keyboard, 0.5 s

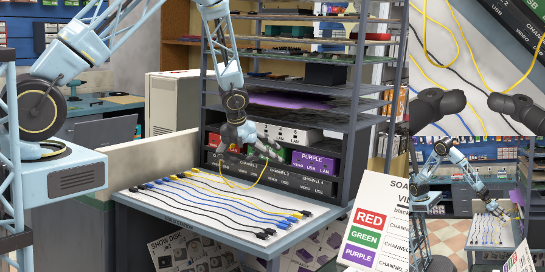R 140 444 1559, 17 87 46, 98 -18 -2, 22, tips 0 -24 158, 30 124 157, 0 22 160, -30 123 158. Base. Camera 579, 1 23 97, 100 -3 0

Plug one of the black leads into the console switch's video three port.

> d68 f24 s51 k16 q10 l3
